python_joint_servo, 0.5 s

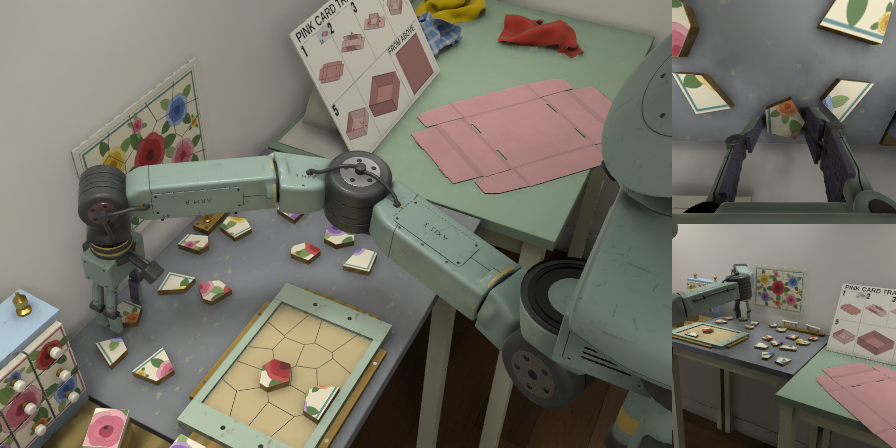R joints 21 100 -92 61 -85 89 -141, 892 108 27, 10 0 -99, -3 100 0, 56. Torso joints 569. Base. Camera 176 680 976, 36 -65 -67, -88 -48 -1
arm.servo_j([0.372, 1.738, -1.599, 1.070, -1.475, 1.549, -2.469])
arm.gripper.move(0.056)
torso.move(0.569)
base.move(0.000, 0.000, 0.000)

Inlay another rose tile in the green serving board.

arm.servo_j([0.371, 1.735, -1.601, 1.070, -1.477, 1.546, -2.469])
arm.gripper.move(0.042)
